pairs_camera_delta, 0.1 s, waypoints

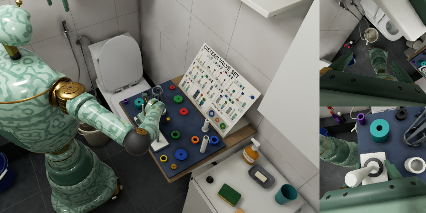R -82 59 1300, -30 24 92, 79 -47 38, 67. L -534 -529 1320, -1 61 79, 87 40 -30, 110. Base. Camera 1115, 1 -61 -79

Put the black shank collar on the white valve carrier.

R: position x=-1 y=-40 z=-38 rotation rx=-0.2 ry=+13.2 rz=+17.0 | L: position x=-1 y=+0 z=-1 rotation rx=-0.1 ry=-0.1 rz=+0.1 | base forward=+0 left=+0 turn_left=+0.0
